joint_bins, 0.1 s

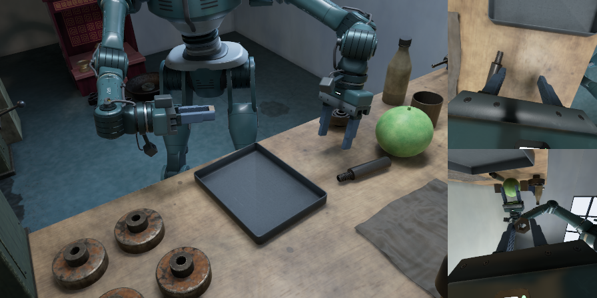R joints 59 -5 -27 38 -76 88 -98, 544 101 1005, -30 95 -11, -92 -32 -22, 32. L joints 42 53 -28 87 -112 92 -41, 522 384 919, 22 -17 -96, -82 -57 -8, 67. Torso joints 397. Camera 1254 243 1445, -79 -13 -60, -10 99 -8

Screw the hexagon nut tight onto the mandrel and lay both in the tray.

128 128 128 127 128 128 127 0 138 123 121 118 122 134 123 154 128
